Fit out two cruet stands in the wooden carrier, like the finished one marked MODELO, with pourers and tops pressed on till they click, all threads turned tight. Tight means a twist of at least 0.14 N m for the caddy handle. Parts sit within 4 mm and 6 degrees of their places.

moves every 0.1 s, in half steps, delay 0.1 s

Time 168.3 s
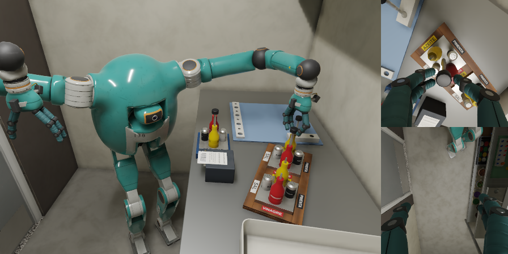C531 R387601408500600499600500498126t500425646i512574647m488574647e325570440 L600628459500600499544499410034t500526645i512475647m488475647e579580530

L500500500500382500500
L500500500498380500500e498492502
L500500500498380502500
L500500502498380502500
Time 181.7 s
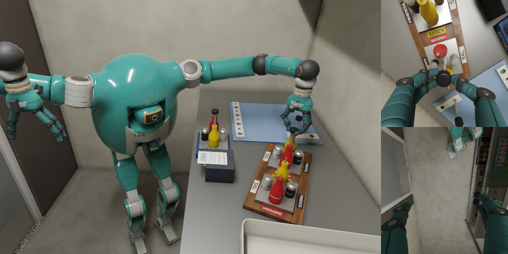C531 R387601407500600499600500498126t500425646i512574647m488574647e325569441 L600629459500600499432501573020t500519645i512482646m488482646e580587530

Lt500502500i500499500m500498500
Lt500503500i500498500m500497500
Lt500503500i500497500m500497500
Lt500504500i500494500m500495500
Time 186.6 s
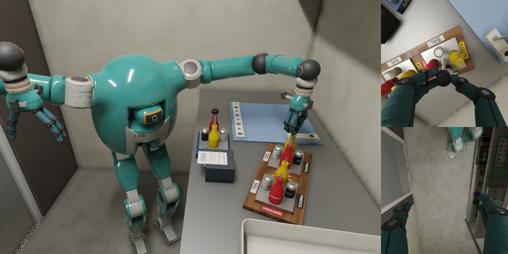C531 R387601407500600499600500498126t500425646i512574647m488574647e325569441 L601629459500600499585501552019t500518645i512482646m488482646e580586530

L500502500502592498500
L500502500502592498500
L500502500502592500500
L500502500502592500500
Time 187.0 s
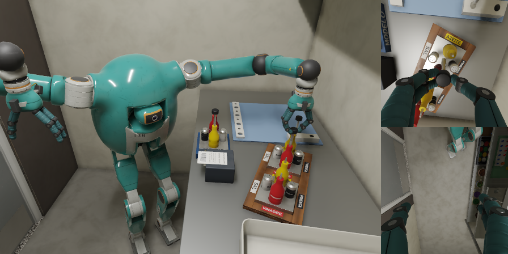C531 R387601407500600499600500498126t500425646i512574647m488574647e325569441 L601629459500600499599500487019t500518645i512482646m488482646e580587529

L500502500500592498500
L500502502500592498500
L500502502500592498500
L500502500500590498500
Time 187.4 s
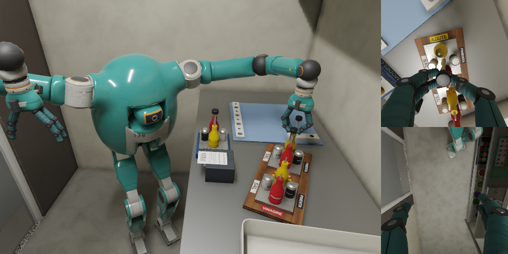C531 R387601407500600499600500498126t500425646i512574647m488574647e325569441 L600629459500600499568500427019t500518645i512482646m488482646e580587529

L500502500500590498500
L500504500500592498500
L500502502500592498500
L500502502500592498500
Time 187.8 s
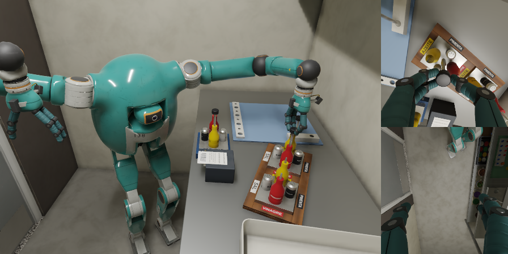C531 R387601407500600499600500498126t500425646i512574647m488574647e325569441 L600629459500600499508499400019t500518645i512482646m488482646e580588529

L500502502500592498500
L502502502500592500500
L502502502502590500500
L502502502500590498500
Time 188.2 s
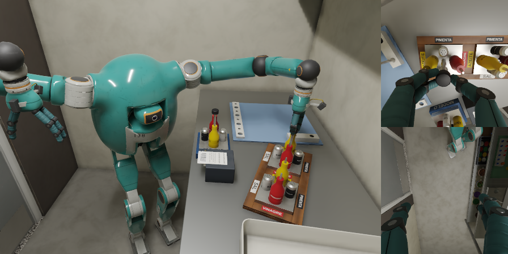C531 R387601407500600499600500498126t500425646i512574647m488574647e325569441 L600629459500600499443499418019t500518645i512482646m488482646e580588529

L502502502500592498500
L502502502500590500500
L502502500500584500500
L502502500500574500500
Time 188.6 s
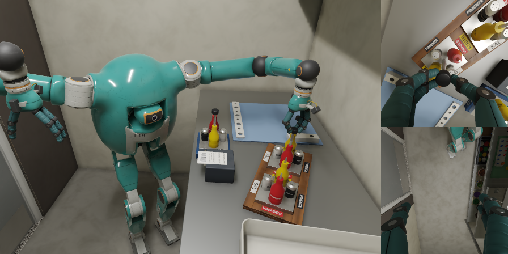C531 R387601408500600499600500498126t500425646i512574647m488574647e325569441 L600629459500600500405500470019t500518645i512482646m488482646e580589529

L502502500500558498500
L502502500500544500500
L502502500500530500500
L502502500500518500500
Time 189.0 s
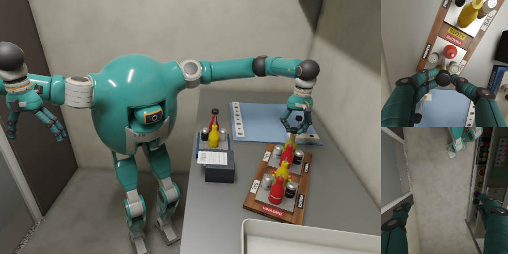C531 R387601408500600499600500498126t500425646i512574647m488574647e325569441 L600629459500600500400500509019t500518645i512482646m488482646e580589529

hold
L502502498500504500500
hold
hold
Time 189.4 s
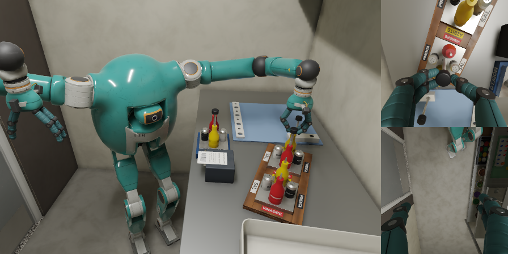C531 R387601408500600499600500498126t500425646i512574647m488574647e325569441 L600629459500600500401500515019t500518645i512482646m488483646e581589529

L502500498t500482492i500515495m500514495
L502498498t500498500i500502500m500501500
Lt500501500i500499500m500499500
Lt500502500i500497500m500497500
Lt500502499i500496499m500497499
L500500500t500506500i500493500m500494500
Lt500507500m500494500
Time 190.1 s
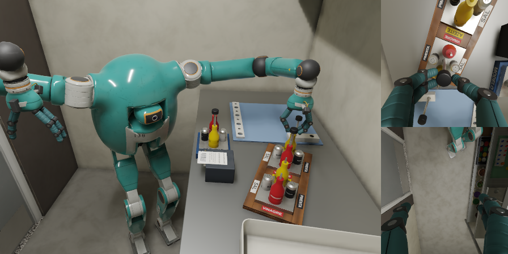C531 R387601407500600499600500498126t500425646i512574647m488574647e325569441 L600629459500600500401500515026t500522645i512479647m488480646e581589529

Lt500505500
Lt500502500m500497501
L500488500
L500470500
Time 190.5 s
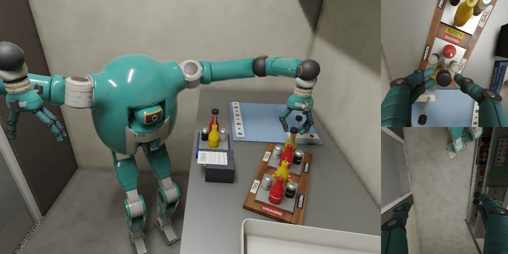C531 R387601407500600499600500498126t500425646i512574647m488574647e325569441 L600628459500600500401500515037t500528645i512473647m488474646e580589529

L506464513498488500500
L518472532500470500500
L529484553500452500500
L536500566500440500500
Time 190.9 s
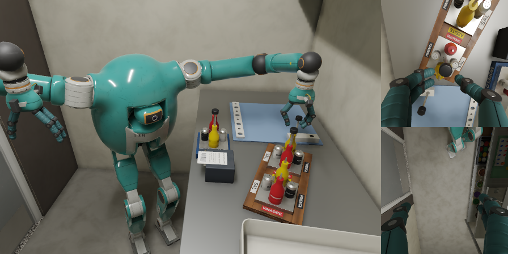C531 R387601407500600499600500498126t500425646i512574647m488574647e325569441 L602622462500600499400500505038t500528645i512473647m488473647e580586531

L541508574500434500500
L543512573500434500500
L541514574500434500500
L542514576500432500500
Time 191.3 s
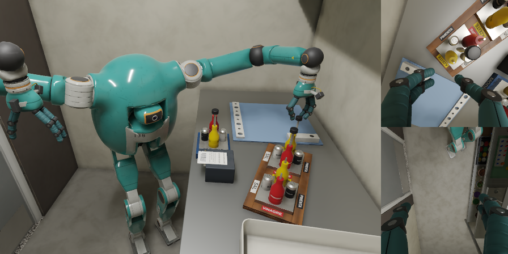C531 R387601408500600499600500498126t500425646i512574647m488574647e325569441 L610623477500600500409500459038t500528645i512473647m488473647e577580543

L544516577500432500500
L543518575498434500500
L539522570500438500500
L534522562500446502500
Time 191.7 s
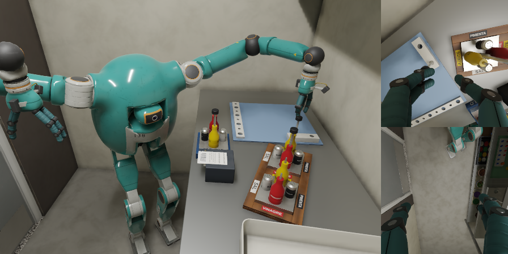C531 R387601408500600499600500498126t500425646i512574647m488574647e325569441 L619627494500600499441500420038t500528645i512473647m488473647e571570552

L526524545500460500500
L513526523500480500500
L505520507500492500500
L502512502
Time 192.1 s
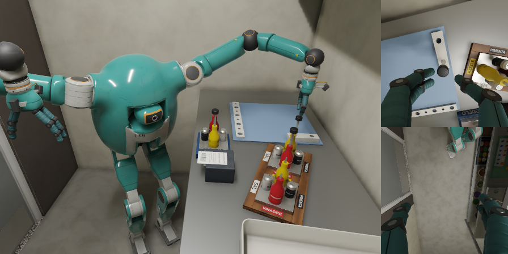C531 R387601408500600499600500498126t500425646i512574647m488574647e325569441 L624632504500600499467499406038t500528645i512473647m488473647e569567554

L500504500
hold
hold
L500502500
L498512500
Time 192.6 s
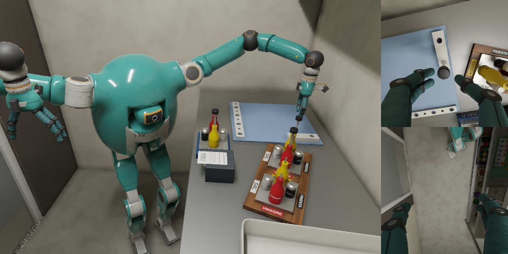C531 R387601407500600499600500498126t500425646i512574647m488574647e325569441 L624633504500600499468499405038t500528645i512473647m488473647e569567554

L496522500
L496526499
L498524498
L500522500
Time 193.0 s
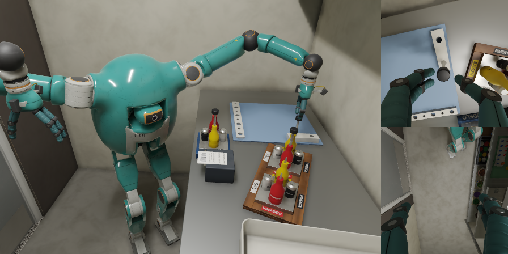C531 R387601407500600499600500498126t500425646i512574647m488574647e325569441 L624637504500600499468499405038t500528645i512473647m488473647e569567554

L500516500t500497501i500504500m500505500
L500510500t500496501i500505500
Lt500495500i500505500m500506500
Lt500494500i500505500m500506500
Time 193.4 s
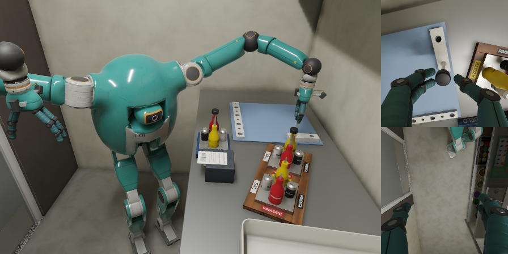C531 R387601407500600499600500498126t500425646i512574647m488574647e325569441 L624641504500600499468499405033t500526646i512476647m488476647e570568554

L500500500t500494500i500505500m500506500
Lt500495500i500505500m500506500
Lt500499500i500501500m500501500
Lt500493497i500504498m500505498
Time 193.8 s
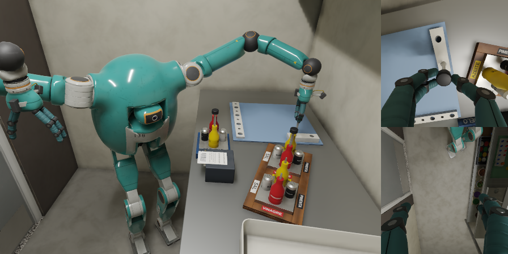C531 R387601407500600499600500498126t500425646i512574647m488574647e325569441 L624641504500600499468499405023t500521646i512480647m488481647e570568554

Lt500487495i500509497m500509496
L500498500t500483493i500512496m500512495
L500482500t500485494
L498462498t500485494i500512496m500512496
L489452491500492500500
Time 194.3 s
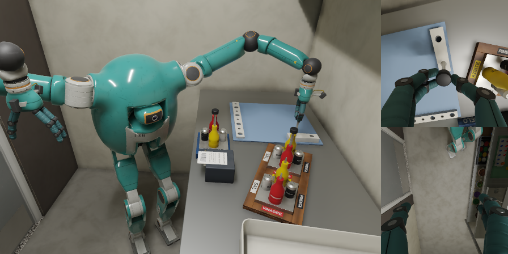C531 R387601407500600499600500498126t500425646i512574647m488574647e325569441 L624640504500600499468499405021t500519645i512481646m488482646e569567554

L475452479500478500500
L453454461500460500500
L435458448500446500500
L424460439500438500500e506506497
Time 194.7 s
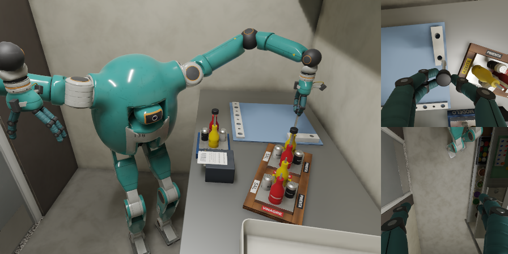C531 R387601408500600499600500498126t500425646i512574647m488574647e325569441 L618630499500600500484500401020t500519645i512481646m488482646e568565555

L423464435500434500500
L425466433498432500500
L425468433498432502500
L431466428498432502500
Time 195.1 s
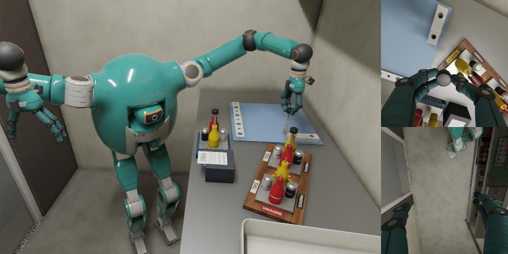C531 R387601407500600499600500498126t500425646i512574647m488574647e325569441 L602621485501600500531500405020t500519645i512481646m488482646e570567553

L436466423500432502500
L443466416500432502500e536564401
L451464411498432502500e520528397
Re500504498 L459464408498432500500e508500398
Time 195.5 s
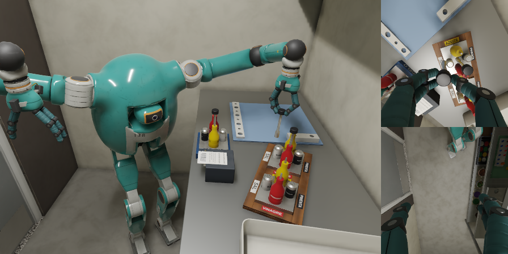C531 R387601408500600499600500498126t500425646i512574647m488574647e325569441 L589614469500600500572500431020t500519645i512481646m488482646e579582538

Re500504498 L466464405500432500500e498482400
L474466402500432502500e490472399
Re500500500 L482462399498434500500e480458406
Re502504498 L486472401498434500500e473454411
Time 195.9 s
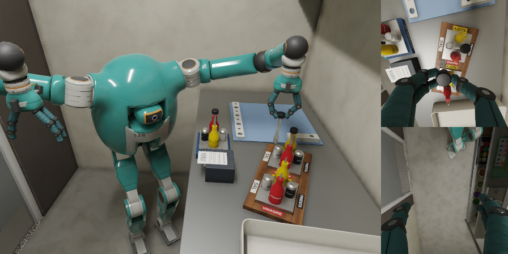C531 R387601407500600499600500497126t500425646i512574647m488574647e325569441 L581606448500600501597500474020t500519645i512481646m488482646e579579516

L488482403498434500500e465458414
L490492404498436500500e460456420
L493516410500440500500e460476424
L495540428498450498500e475500443
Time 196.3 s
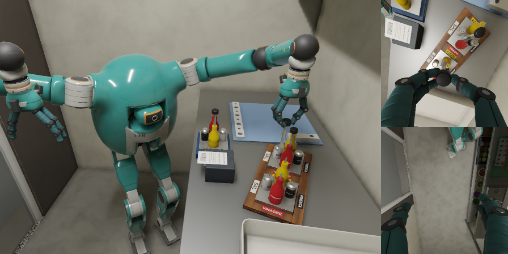C531 R387601408500600499600500497126t500425646i512574647m488574647e325570440 L579602427499600501598500522020t500519645i512481646m488482646e572570496

L497562446498464498500
L500570468498480500500
L500566486500490500500
L500548496
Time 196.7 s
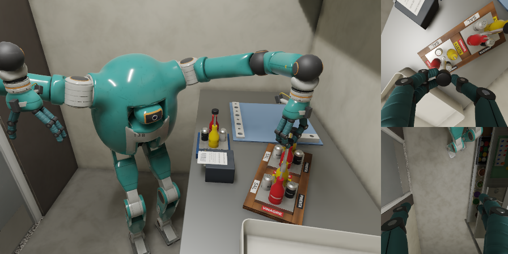C531 R387601407500600499600500498126t500425646i512574647m488574647e325569441 L578614415500600500587500549020t500519645i512481646m488482646e568572487

L498534498
L500518500498500500500
L500506500
L500500500
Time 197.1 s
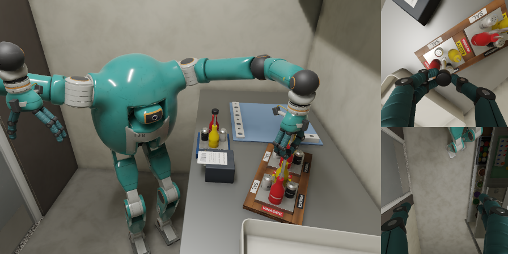C531 R387601407500600499600500498126t500425646i512574647m488574647e325569441 L578622414500600500587500550020t500519645i512481646m488482646e569576487

hold
hold
L502504502
L502510502502500502500
L502512502
